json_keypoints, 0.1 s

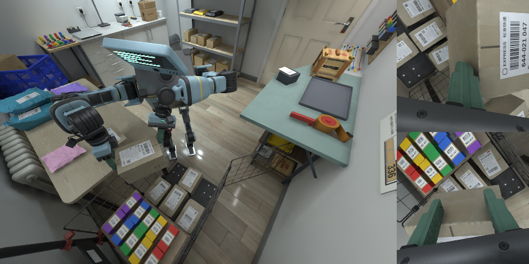R 606 -279 977, 18 -2 -98, -96 -24 -17, 54. L 546 -90 978, 38 -33 -86, -5 -94 33, 0. Base. Camera 955 -5 1490, -62 15 -77, 25 97 -2
{"right": {"points": [585.0, -276.3, 1095.2, 641.6, -270.4, 983.2, 570.7, -288.0, 970.9]}, "left": {"points": [500.2, -51.1, 1081.3, 545.5, -99.8, 981.0, 546.5, -80.9, 974.3]}, "base": [0.0, 0.0, 0.000]}

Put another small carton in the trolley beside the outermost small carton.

{"right": {"points": [583.6, -270.1, 1096.2, 640.5, -263.9, 984.4, 570.0, -281.0, 971.8]}, "left": {"points": [499.1, -54.5, 1082.9, 544.1, -106.2, 983.9, 545.5, -87.2, 976.7]}, "base": [0.9, -0.9, 0.026]}
